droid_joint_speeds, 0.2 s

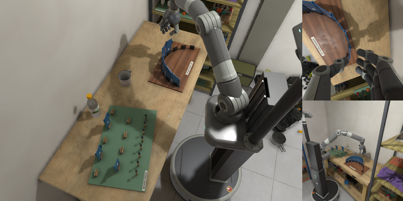R joints 51 43 -14 67 -7 75 -52, 439 -599 256, 11 -8 -99, 81 -57 14, 21, tips 0 -23 175, 30 20 178, 0 21 178, -30 21 178. Torso joints 860. Base. Camera 361 697 1338, 9 -55 -83, -99 -15 0

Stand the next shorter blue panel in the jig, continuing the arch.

[-0.26, -0.36, -0.01, 0.23, -0.18, 0.18, 0.03, 0.86, 0.000, 0.003, 0.005, 0.000, 0.005, 0.000, 0.000, 0.000, 0.000, 0.000, 0.000, 0.000, 0.000, 0.000, 0.000, 0.00]
